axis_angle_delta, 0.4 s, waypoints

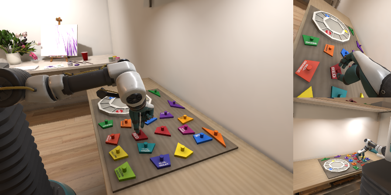R 591 -292 52, 0 0 -100, 59 81 0, 22, tips 15 28 124, 24 66 125, 6 66 125, -10 40 66, -22 39 60. Base. Camera 405 -806 407, 37 84 -39, 91 -41 -3

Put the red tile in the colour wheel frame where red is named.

position: 0.1 0.0 -1.9; rotation: 0.23 0.97 0.10 0.4; gripper: 1.2; thumb: 0.0 0.5 0.0; index: 0.0 -0.5 0.0; middle: 0.0 -0.5 0.0; ring: 0.0 0.0 0.0; little: 0.0 -0.1 0.0
